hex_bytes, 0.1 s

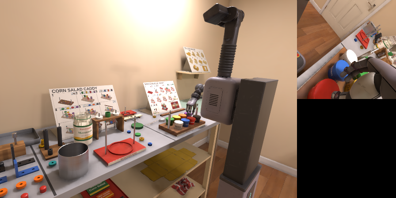R 328 359 1144, 0 100 0, -73 0 -69, 30, tips 13 18 105, 20 60 106, 5 61 105, -8 34 55. Base. Camera 1317, 1 23 97, 100 -6 0

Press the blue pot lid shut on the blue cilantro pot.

8008D08158008008009FD800800800800800800800800800800800800800800800
